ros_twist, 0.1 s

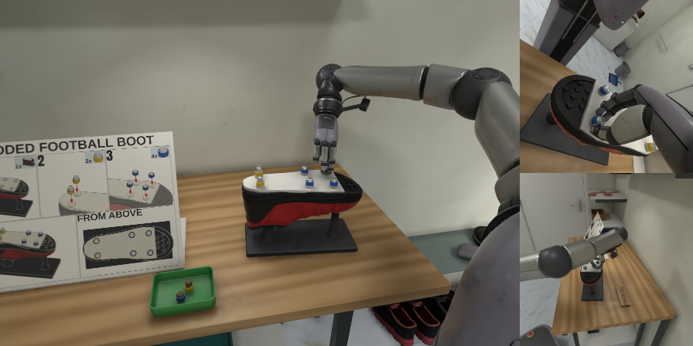R 464 -261 184, 0 0 -100, -53 85 0, 13, tips 13 26 104, 20 52 105, 5 52 105, -9 34 55. Base. Camera 101 304 510, 64 -61 -47, -70 -72 0

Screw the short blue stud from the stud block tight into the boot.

twist: {linear: {x: 0.004, y: 0.002, z: 0.003}, angular: {x: 0.01, y: 0.00, z: -0.08}}
gripper: {position: 0.000}
thumb: {thumb_x: 0.000, thumb_y: 0.000, thumb_z: 0.000}
index: {index_x: 0.000, index_y: 0.000, index_z: 0.000}
middle: {middle_x: 0.000, middle_y: 0.000, middle_z: 0.000}
ring: {ring_x: 0.000, ring_y: 0.000, ring_z: 0.000}
cmd_vel: {linear: {x: 0.000, y: 0.000}, angular: {z: 0.00}}
